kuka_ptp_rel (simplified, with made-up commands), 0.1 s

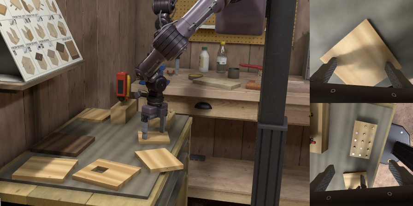R joints 93 23 -111 112 -71 -5 68, 370 -54 250, 0 0 -100, -94 -34 0, 110. L joints 38 42 -84 94 -56 -39 103, 344 157 40, 3 -2 -100, -40 -92 0, 97. Torso joints 943. Base. Camera -108 1699 595, 27 -93 -26, -96 -29 2

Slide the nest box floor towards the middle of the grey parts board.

R: PTP_REL {A1 0.00, A2 -0.05, A3 0.01, A4 -0.14, A5 0.00, A6 0.08, A7 -0.09}
L: PTP_REL {A1 -0.26, A2 0.22, A3 1.40, A4 -1.34, A5 -0.32, A6 0.59, A7 2.40}
L: GRIP(98.0)
